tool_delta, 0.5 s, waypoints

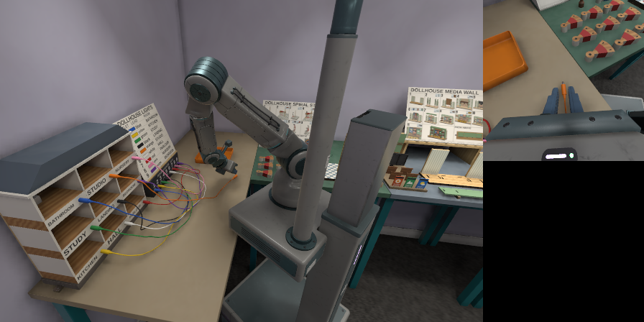R -34 573 928, 39 72 58, 83 0 -56, 19. Base. Camera 1426, 1 49 87, 100 -2 0

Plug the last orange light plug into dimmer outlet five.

R488500536 B500500500
